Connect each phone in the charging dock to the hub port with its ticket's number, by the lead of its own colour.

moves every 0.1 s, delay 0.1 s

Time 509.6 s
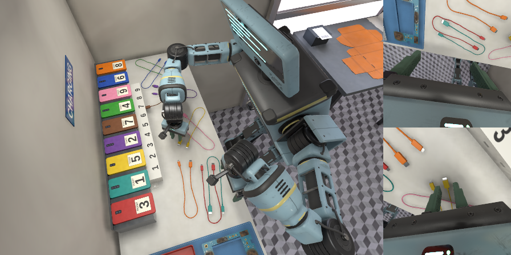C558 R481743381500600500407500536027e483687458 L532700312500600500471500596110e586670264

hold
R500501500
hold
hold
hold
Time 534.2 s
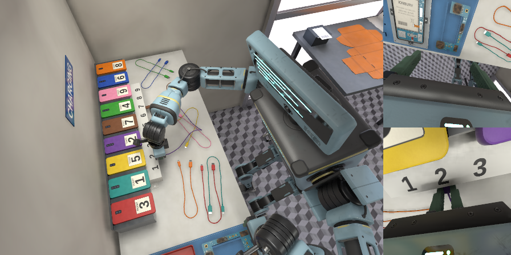C558 R462752362500600500472500596015e497692431 L546700263500600500471500596110e601670216

R500500500
hold
R500498501
R502487501500501500500
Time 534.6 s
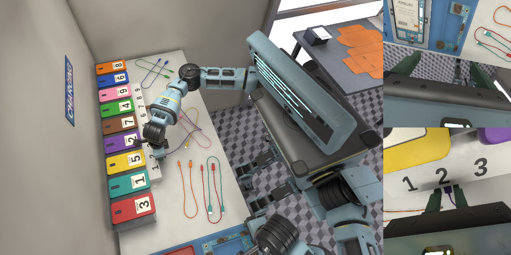C558 R462752362500600500472500596027e497692431 L546700263500600500471500596110e601670216

R506476500500505500500
R514475499500517499500e500486505
R521481497500529499500e501488506
R525491496500535499500e501495505
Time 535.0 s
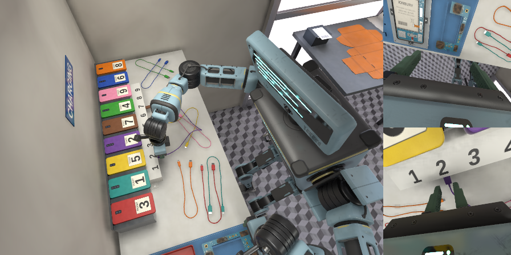C558 R466744362500600500483500599027e497688432 L546700263500600500471500596110e601670216

R526497496500537499500e501499505
R526501496500538499500
R525500496500538500500
R526500496500538499500
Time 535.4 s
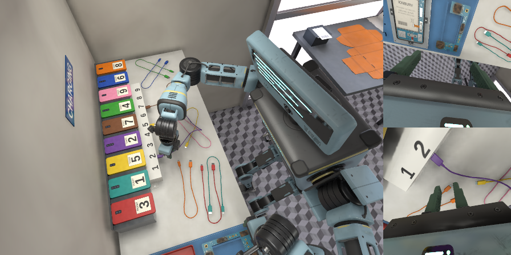C558 R477741360500600500537500593027e498686434 L546700263500600500471500596110e601670216

R526500495500538499500
R525501495500538499500e500498499
R524501496500536499500
R520504497500529499500
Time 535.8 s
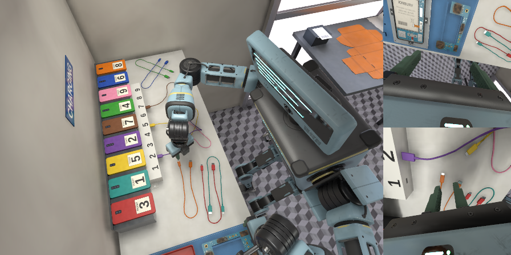C558 R488741358500600500582500557027e498687435 L546700263500600500471500596110e601670216

R514507498500520499500
R506505499500510500500
R502502499500503500500
hold
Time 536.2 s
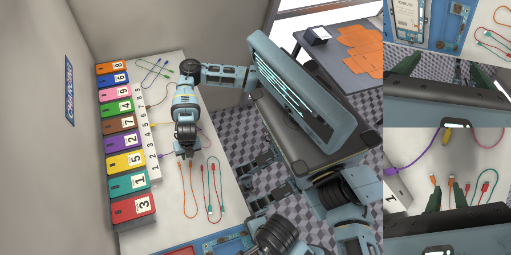C558 R494743357500600500596500528027e498688434 L546700263500600500471500596110e601670216

hold
R503512496500499500500
R506524493500498500500
R506530493500498500500
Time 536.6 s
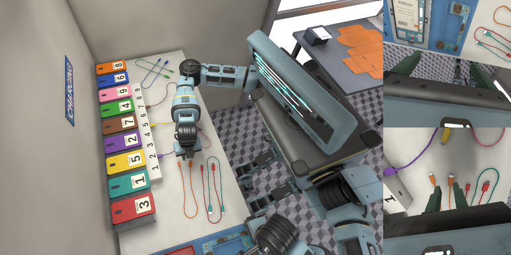C558 R495745356500600500596500528027e498689433 L546700263500600500471500596110e601670216

R505530494500498500500
R503523497e500509496
R501513499
R500505500
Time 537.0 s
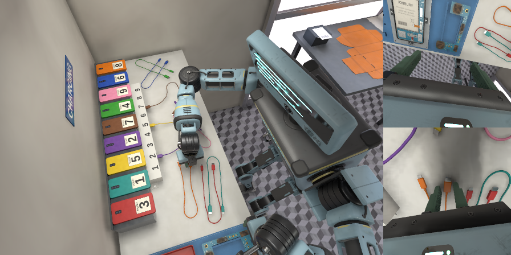C558 R497758353500600500595500531027e498695430 L546700263500600500471500596110e601670216

hold
hold
R500500500500500500473
R500499500
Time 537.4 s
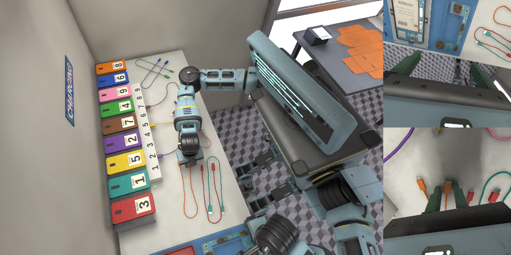C558 R497759353500600500595500531026e498696430 L546700263500600500471500596110e601670216

hold
hold
hold
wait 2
R499486500
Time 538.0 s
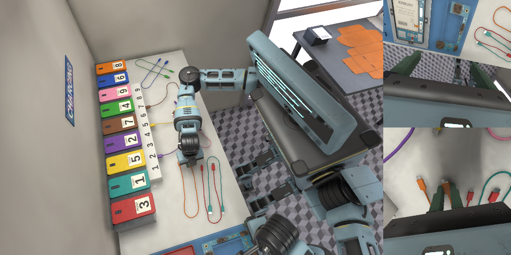C558 R497758353500600500595500531015e498696430 L546700263500600500471500596110e601670216

R497472503
R490464512500498500500
R482464523500495500500
R474473533500493500500e506483530
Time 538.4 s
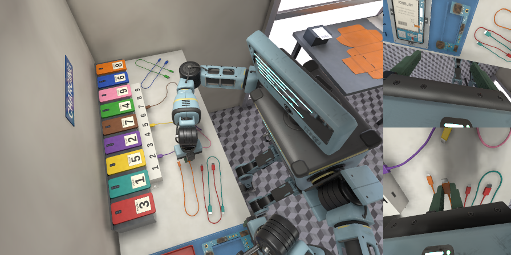C558 R494746357500600500594500533015e498691433 L546700263500600500471500596110e601670216

R469484539500492500500e509488533
R469491543500491500500
R472493545500489500500
R476497548501487500500
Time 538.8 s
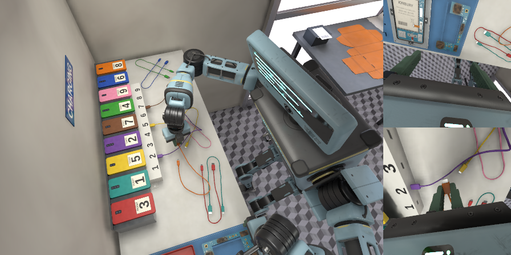C558 R481739375500600499589500545015e502686448 L546700263500600500471500596110e601670216

R479498549501486501500
R481500550500485501500e518498532
R482501551500484500500e519497530
R483501552500484500500e520499528
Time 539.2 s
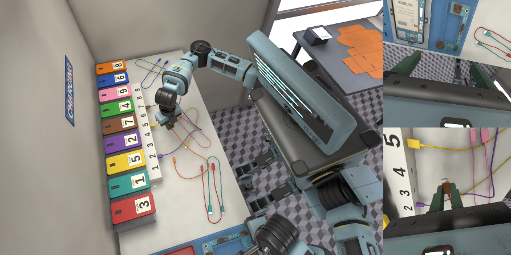C558 R472739397500600500577500564015e509686463 L546700263500600500471500596110e601670216

R483500551500484501500e520500526
R482501550501484501500e519500523
R481501550501483501500e516500518
R479501549501477501500
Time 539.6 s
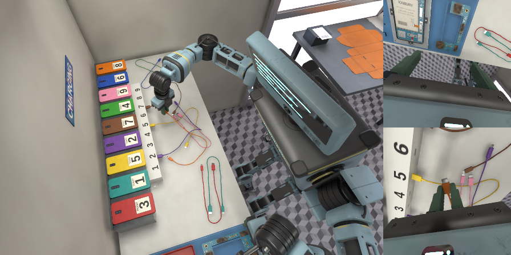C558 R465739419500600500559500581015e518685474 L546700263500600500471500596110e601671216

R476503547501471501500
R474505541501465500500
R472506535500461500500
R470511530500460501500
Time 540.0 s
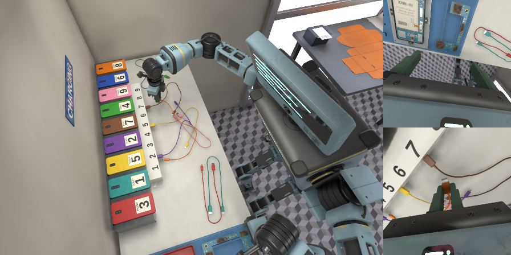C558 R454740439501600500517500599015e521686478 L546700263500600500471500596110e601670216

R470518526501463502500e489503488
R476524514501476501500e488504486
R483526503501489501500
R492518499
